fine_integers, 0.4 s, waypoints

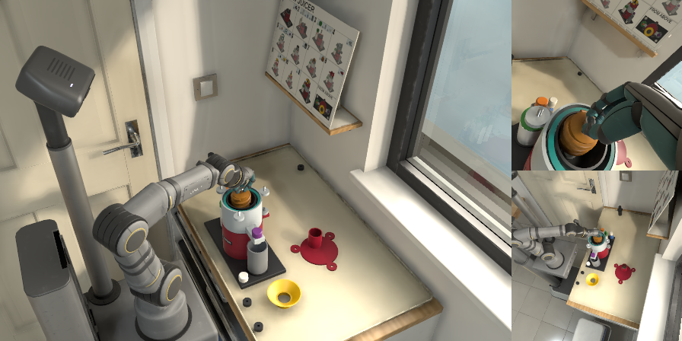R 374 180 245, 1 25 -97, 95 30 9, 8, tips 14 29 104, 19 50 105, 3 48 104. Base. Camera -70 -818 1177, 35 70 -62, 90 -45 0
37411,18035,24498,-17530,-24118,-3201,784,1398,2876,10427,1945,5032,10525,348,4807,10371,0,0,0

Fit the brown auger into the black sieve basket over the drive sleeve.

37156,17014,24578,-17526,-24119,-3205,0,1677,4508,9835,1693,3677,9959,362,4628,10296,5,-15,1
